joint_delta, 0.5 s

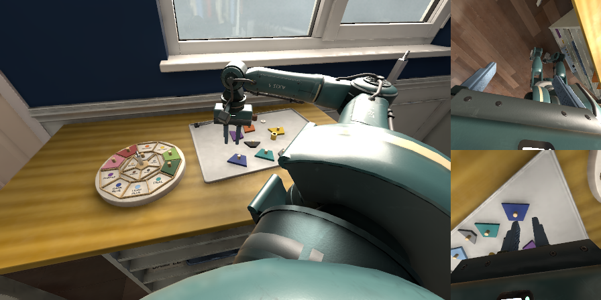R joints 103 91 -98 113 -89 94 -101, 350 -448 98, 1 0 -100, 84 54 1, 25. L joints 12 140 24 100 -32 108 -154, 276 312 423, 0 0 -100, 0 -100 0, 110. Torso joints 373. Base. Head -52 40. Camera 81 -67 446, 47 -60 -64, -79 -61 0

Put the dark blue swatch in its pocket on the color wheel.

R479555493517485480469500 B500500500
